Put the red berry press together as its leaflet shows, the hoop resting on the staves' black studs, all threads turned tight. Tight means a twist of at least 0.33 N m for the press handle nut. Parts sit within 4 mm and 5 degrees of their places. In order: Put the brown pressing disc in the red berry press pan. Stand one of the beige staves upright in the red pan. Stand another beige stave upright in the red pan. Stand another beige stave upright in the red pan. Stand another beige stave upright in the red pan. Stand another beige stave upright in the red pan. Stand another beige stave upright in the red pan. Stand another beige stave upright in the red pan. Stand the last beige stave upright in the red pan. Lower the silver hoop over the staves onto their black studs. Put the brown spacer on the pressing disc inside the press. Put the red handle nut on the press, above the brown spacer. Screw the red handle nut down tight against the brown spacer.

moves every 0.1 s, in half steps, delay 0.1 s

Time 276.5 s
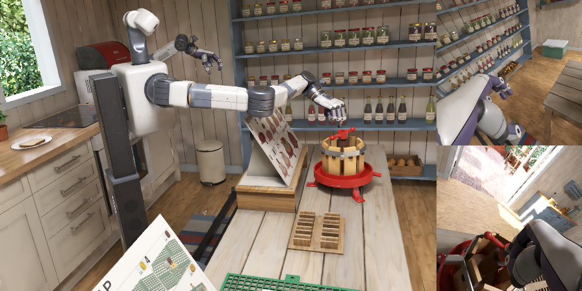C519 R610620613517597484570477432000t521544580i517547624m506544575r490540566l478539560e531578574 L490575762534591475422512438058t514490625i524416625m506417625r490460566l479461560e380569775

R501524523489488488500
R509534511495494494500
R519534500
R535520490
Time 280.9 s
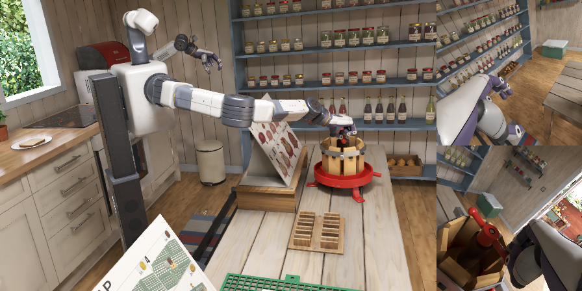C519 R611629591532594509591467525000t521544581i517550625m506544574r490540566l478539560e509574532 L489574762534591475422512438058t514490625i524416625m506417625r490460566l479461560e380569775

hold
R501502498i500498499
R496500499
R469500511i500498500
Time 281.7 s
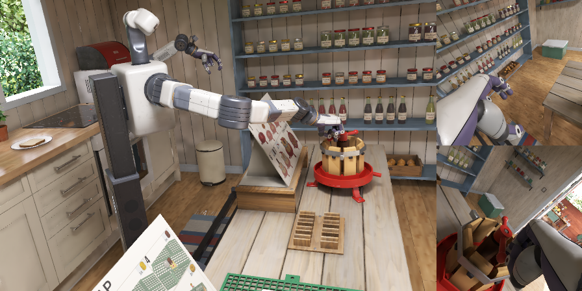C519 R601629599532594509591467525000t521544581i517548625m506544574r490540566l478539560e507574530 L490574762534591475422512438058t514490625i524416625m506417625r490460566l479461560e380569775

R529502587e554514561
R563502566i500501500
R583500535i500501500
R586500494
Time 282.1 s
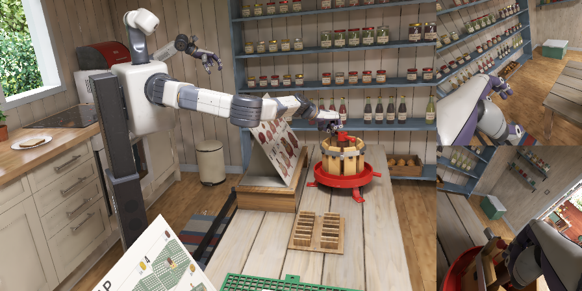C519 R608629615531595509591467526000t520543581i518544623m506544574r490540566l478539560e516577540 L490575762534591475422512438058t514490625i524416625m506417625r490460566l479461560e380569775

R580500458
R556500428i499503501
R526500410i499504501
R485508401
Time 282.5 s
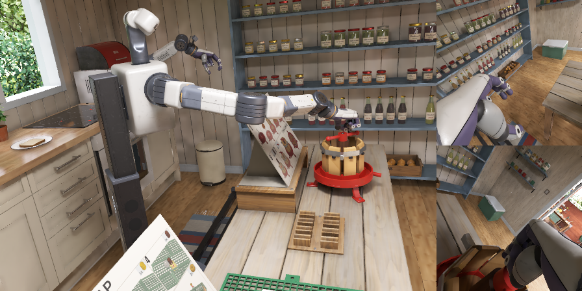C519 R622629607531595509591467526000t521544580i518545624m506544574r490540566l478539560e520577547 L490575763534591475422512438058t514490625i524416625m506417625r490460566l479461560e380569775

R452508413i499504501
R423504446i499504501
R408500486i499505502
R413500529i499505502e465490464
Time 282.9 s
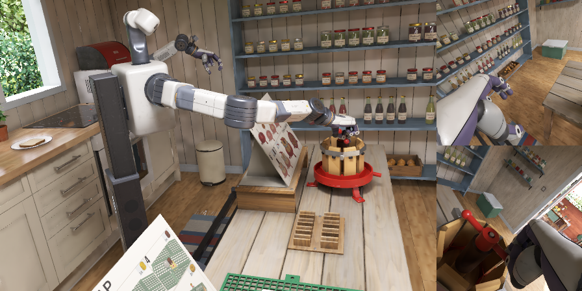C519 R611630592532594509591467525000t521544581i517547624m506544574r490540566l478539560e511575534 L490575762534591475422512438058t514490625i524416625m506417625r490460566l479461560e380569775

R429502559e492492491
R461502578i500501500e516502516
R489502580i500501500e531512533
R516502570e539518544
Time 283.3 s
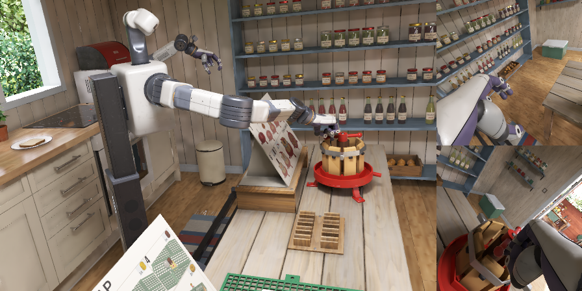C519 R599630604532594509591467525000t521544581i517552626m506544574r490540566l478539560e508574531 L490575762534591475422512438058t514490625i524416625m506417625r490460566l479461560e380569775

R531500556i500499500
R536500539i500499500
R538500533i500502501
R538500525
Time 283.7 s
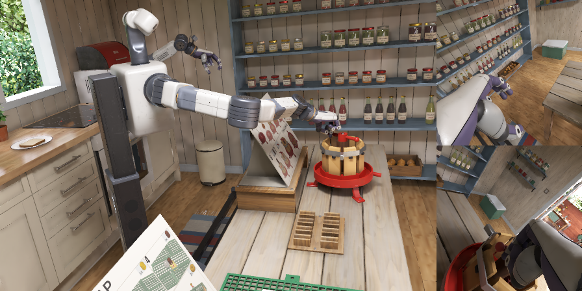C519 R604630613532595508591467525000t521544581i519540621m506544574r490540566l478539560e515577539 L489574761534591475422512438058t514490625i524416625m506417625r490460566l479461560e380569775

R533500521i499508503
R525502514i498512505
R521502507i497514506
Ri497516507
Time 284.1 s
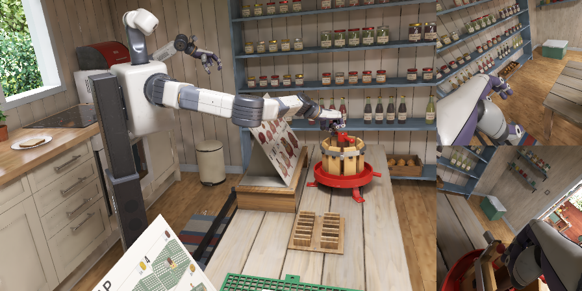C519 R609629616532594509591467526000t520544581i520536619m506544574r490540566l478539560e518578543 L489574762534591475422512438058t514490625i524416625m506417625r490460566l479461560e380569775

R510504501i497517507
Ri496518506
Ri496518506
R511504499i496520506
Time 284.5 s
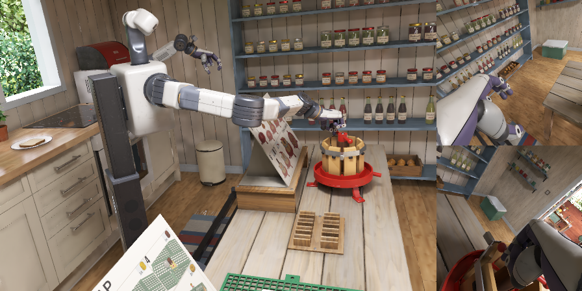C519 R609629616532594509591467526000t521544581i519538620m506544574r490540566l478539560e518578544 L489574762534591475422512438058t514490625i524416625m506417625r490460566l479461560e380569775

R515504499i496521507
R519504500
R521504498i496521508
R524504497
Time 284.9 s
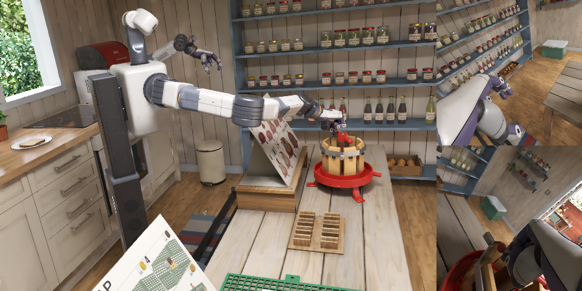C519 R609629617532594509591467526000t521544581i519537619m506544574r490540566l478539560e519578544 L489574762534591475422512438058t514490625i524416625m506417625r490460566l479461560e380569775

R524504497i496521508
hold
Ri495524510
hold
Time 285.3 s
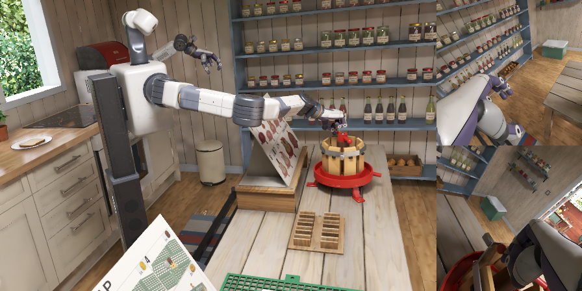C519 R611630617532594509591467526000t521544581i520534617m506544574r490540566l478539560e519578545 L489574762534591475422512438058t514490625i524416625m506417625r490460566l479461560e380569775

Ri495525510
R504502493i495524509
R487502488
R478498485i496524507
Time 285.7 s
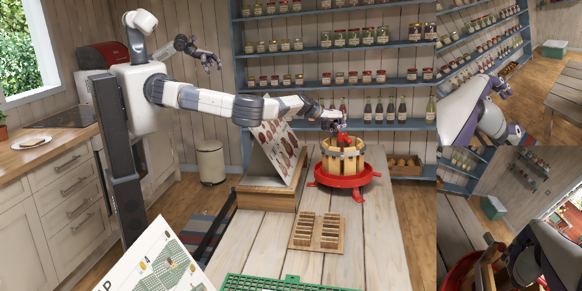C519 R609630616531594509591467526000t520543581i519540622m506544574r490540566l478539560e519578545 L489574762534591475422512438058t514490625i524416625m506417625r490460566l479461560e380569775

R470494482i496523505
R475472486
R484448491i498513502
R483436488503496503500i500496499
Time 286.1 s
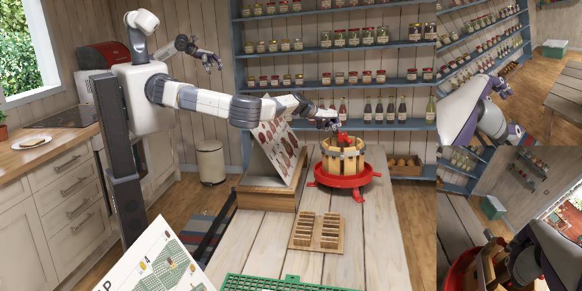C519 R604626614532594509591467525000t521544581i515560627m506544574r490540566l478539560e515577539 L490575762534591475422512438058t514490625i524416625m506417625r490460566l479461560e380569775

R473436479509490505500i501491498e470468461
R456440459514482509500i502490498e449464442
R440448443519476512500i501494498e430466430
R429454438522474515500
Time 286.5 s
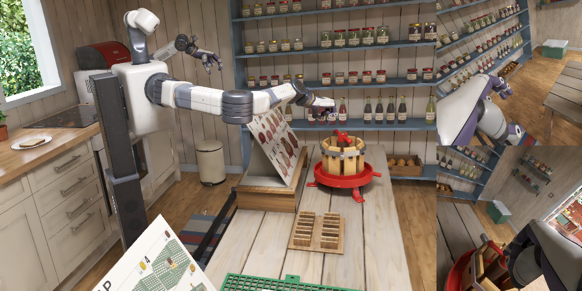C519 R597613608526595518590469531000t521544581i517550625m506544574r490540566l478539560e509571531 L490575762534591475422512438058t514490625i524416625m506417625r490460566l479461560e380569775

R428456437522474515500
R431456440522474515500i500499500
R434460443520474517500i500500501
R444466453516476516500i500499500
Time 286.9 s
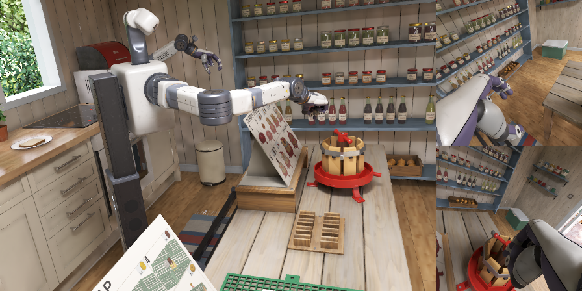C519 R581604596511593536586473543000t521544581i517548625m506544574r490540566l478539559e493566518 L490575762534591475422512438058t514490625i524416625m506417625r490460566l479461560e380569775

R455472463513482512500i500499500
R474484477510490507500i500501500
R490496491505496504500i500501500
hold
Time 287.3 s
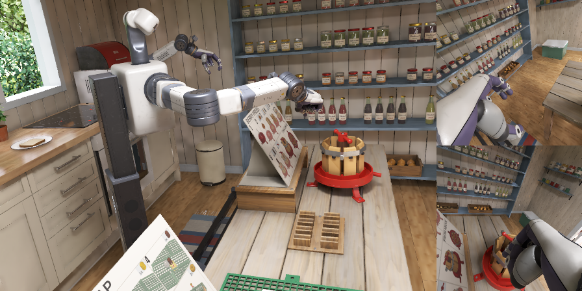C519 R573599590501590544583475550000t521544581i518546624m506544574r490540566l478539560e483563514 L490575762534591475422512438058t514490625i524416625m506417625r490460566l479461560e380569775

Ri500502501
Ri500502501
R500500500
Ri499502501
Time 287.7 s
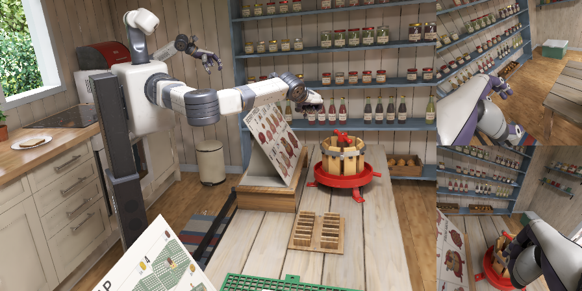C519 R573599590500590544583475550000t521544581i518547624m506544574r490540566l478539560e483564514 L490575762534591475422512438058t514490625i524416625m506417625r490460566l479461560e380569775

Rt500500513i498514503m500500508r500499503
Rt498486535i499531505m499509529r500497519l501498510
Rt495459542i501544502m498536546r498519546l499506534
Rt495447528i504547497m498560540r496552552l495535548
Rt497460510i503527497m499553521r497566533l492563532
